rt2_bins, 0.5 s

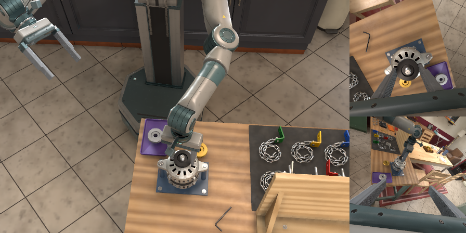R 653 -152 1262, 43 70 -56, 90 -28 34, 128. L 808 279 1022, 0 0 -100, -12 -99 0, 65. Camera 1384 386 2215, -53 -12 -84, -18 98 -3

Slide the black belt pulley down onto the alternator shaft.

0 128 128 128 128 128 128 0 129 128 132 127 128 128 68
